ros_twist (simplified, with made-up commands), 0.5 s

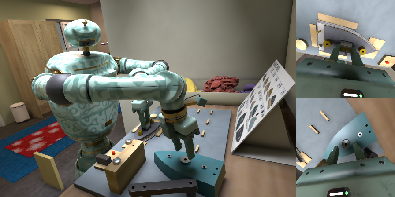R 681 -240 905, 8 15 -99, 87 -50 0, 44. L 439 -47 872, 0 1 -100, 0 -100 -1, 34. Base. Camera 824 -659 1226, -48 82 -31, 88 46 -13

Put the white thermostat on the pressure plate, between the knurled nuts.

right_twist: {linear: {x: 0.000, y: 0.000, z: 0.000}, angular: {x: 0.00, y: 0.00, z: 0.00}}
right_gripper: {position: 0.044}
left_twist: {linear: {x: 0.000, y: 0.000, z: -0.016}, angular: {x: 0.00, y: 0.00, z: 0.00}}
left_gripper: {position: 0.025}
cmd_vel: {linear: {x: 0.000, y: 0.000}, angular: {z: 0.000}}
